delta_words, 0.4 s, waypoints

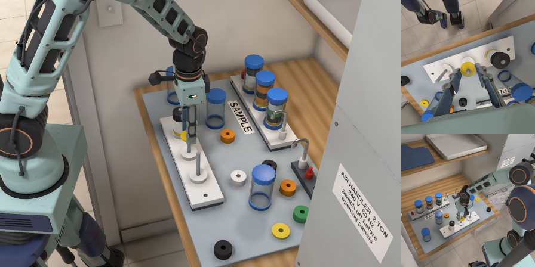R -25 857 932, 0 100 0, -24 0 97, 43. Base. Camera 989, 0 68 73, 100 -1 0

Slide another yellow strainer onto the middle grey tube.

R down 54 tipaway 0 close 3 B500500500
